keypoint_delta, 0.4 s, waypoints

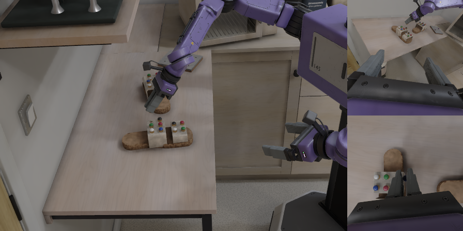R -148 914 1291, -57 81 -15, -25 0 97, 14. L 221 769 909, -64 38 66, 69 -9 72, 94. Camera 1024, -4 59 80, 100 7 0

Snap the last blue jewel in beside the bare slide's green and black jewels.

R498516473496501511503501484 L500500500500500499500500499
